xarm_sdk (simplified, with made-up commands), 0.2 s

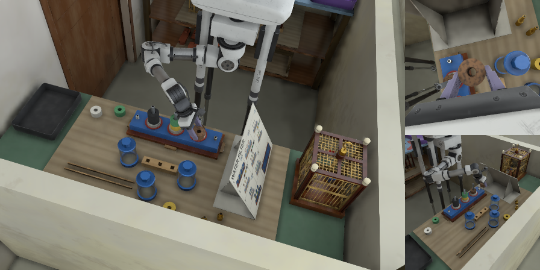R 614 -32 226, 1 45 -89, 100 -1 1, 55. Base. Camera 1520 170 1446, -59 -12 -80, -28 96 7
arm.set_servo_cartesian([614.4, -32.1, 225.5, 179.1, -26.9, 90.1])
arm.set_gripper_position(422)
base.move(0.0, 0.0, 0.0)

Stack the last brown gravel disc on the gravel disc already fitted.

arm.set_servo_cartesian([564.8, -59.5, 236.1, 179.4, -27.0, 90.1])
arm.set_gripper_position(396)
base.move(-0.1, -0.2, 0.0)
